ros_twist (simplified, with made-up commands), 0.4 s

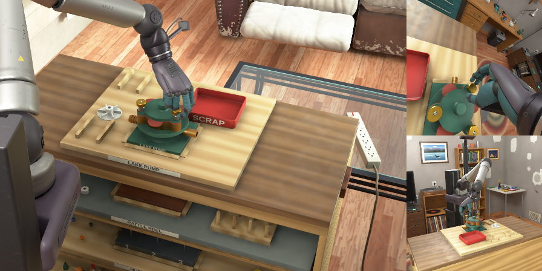R 471 -273 136, 7 7 -99, -65 -75 -10, 30, tips 15 25 124, 24 70 126, 6 70 126, -10 40 66, -21 39 60. Camera -941 -431 1107, 80 5 -60, 9 -100 3

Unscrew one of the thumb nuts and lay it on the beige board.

twist: {linear: {x: 0.001, y: 0.001, z: 0.002}, angular: {x: -0.01, y: -0.01, z: -2.23}}
gripper: {position: 0.022}
thumb: {thumb_x: -0.001, thumb_y: 0.011, thumb_z: -0.002}
index: {index_x: 0.000, index_y: -0.015, index_z: 0.000}
middle: {middle_x: 0.000, middle_y: -0.011, middle_z: 0.000}
ring: {ring_x: 0.000, ring_y: 0.000, ring_z: 0.000}
little: {little_x: 0.000, little_y: 0.000, little_z: 0.000}
